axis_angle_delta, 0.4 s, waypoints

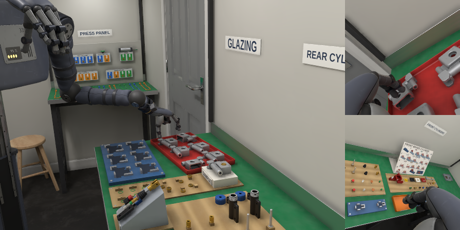R 460 -217 511, 0 0 -100, 100 0 0, 96, tips 15 -12 123, 21 106 124, 4 106 125, -13 107 122, -28 104 102. L 364 537 69, 10 16 -98, -54 -82 -19, 81, tips 15 1 124, 24 -95 125, 6 -95 125, -10 -40 66, -21 -39 59. Base. Camera 1046 -775 566, -43 86 -27, 90 44 -3

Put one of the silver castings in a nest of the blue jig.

right position: 0.0 0.0 0.0
left position: 0.1 0.0 -1.4; rotation: 0.43 -0.90 -0.13 0.4; gripper: 8.3; thumb: 0.0 0.2 0.0; index: 0.0 0.0 0.0; middle: 0.0 0.0 0.0; ring: 0.0 0.0 0.1; little: 0.1 0.0 0.1
base: 0.0 0.0 0.0
